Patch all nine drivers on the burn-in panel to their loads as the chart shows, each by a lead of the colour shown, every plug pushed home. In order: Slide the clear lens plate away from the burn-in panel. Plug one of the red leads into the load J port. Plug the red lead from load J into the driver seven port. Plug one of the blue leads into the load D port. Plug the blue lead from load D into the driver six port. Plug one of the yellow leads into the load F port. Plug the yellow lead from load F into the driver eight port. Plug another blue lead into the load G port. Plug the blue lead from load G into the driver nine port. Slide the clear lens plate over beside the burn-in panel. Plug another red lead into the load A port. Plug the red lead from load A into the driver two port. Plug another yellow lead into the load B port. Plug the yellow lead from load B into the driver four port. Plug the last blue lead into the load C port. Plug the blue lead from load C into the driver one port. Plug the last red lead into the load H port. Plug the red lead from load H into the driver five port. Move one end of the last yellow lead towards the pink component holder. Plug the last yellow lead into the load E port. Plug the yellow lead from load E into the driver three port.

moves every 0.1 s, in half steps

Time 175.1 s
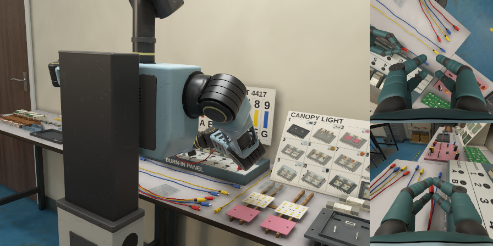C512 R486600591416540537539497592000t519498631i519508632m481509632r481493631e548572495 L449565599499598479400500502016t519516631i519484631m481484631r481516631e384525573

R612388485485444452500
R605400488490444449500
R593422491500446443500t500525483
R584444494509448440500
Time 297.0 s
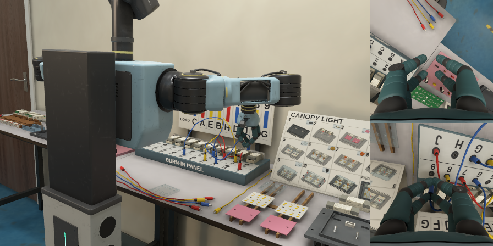C512 R565587575509598519410500543000t519497630i519507631m481506630r481490632e570524489 L429565614500598479400500501016t519516631i519484631m481484631r481516631e362522589

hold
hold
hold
R495500489
R491500481500500497500
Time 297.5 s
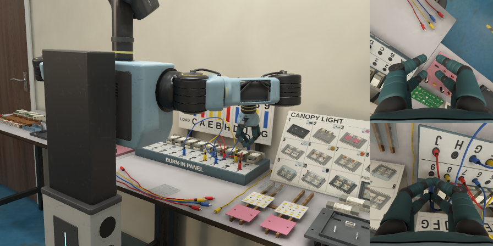C512 R565588575509598519410500543000t519497630i519507631m481506630r481490632e570524489 L429565614500598479400500501016t519516631i519484631m481484631r481516631e362522589

R484502468499500494500e505494484
R478504459499500492500e505490479
R480514463
R484528474499500494500
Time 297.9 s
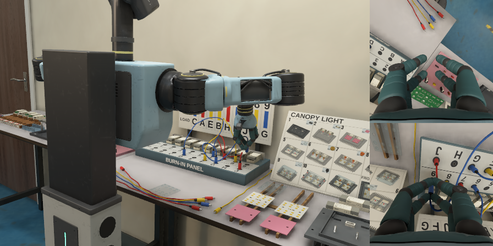C512 R562588570512598518410503543000t519497630i519507631m481506630r481490632e571523486 L429565614500598479400500501016t519516631i519484631m481484631r481516631e362522589

R498542496
R507552515
R512550524
R513542527
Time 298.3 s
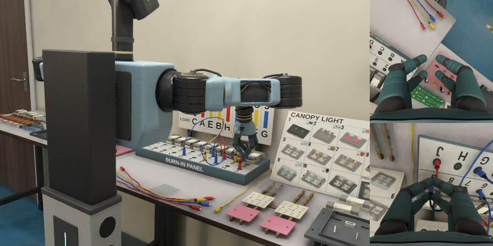C512 R563595571513597518410505543000t519497630i519507631m481506630r481490632e571526488 L429565614500598479400500501016t519516631i519484631m481484631r481516631e362522589

R511532523
R509524519
R508516513
R505512506
